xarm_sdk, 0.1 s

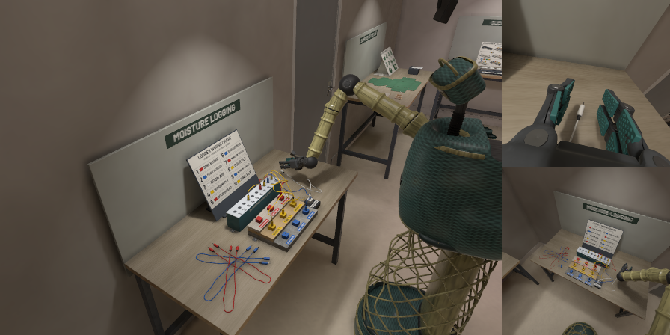R 871 -312 87, 80 -41 -43, -46 -89 -1, 52. Base. Camera 300 1427 1166, 37 -77 -52, -91 -40 -5
arm.set_servo_cartesian([871.3, -312.1, 86.8, -179.1, -64.4, -28.1])
arm.set_gripper_position(392)
base.move(0.0, 0.0, 0.0)

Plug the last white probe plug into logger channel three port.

arm.set_servo_cartesian([872.6, -310.5, 66.3, -178.3, -67.7, -34.4])
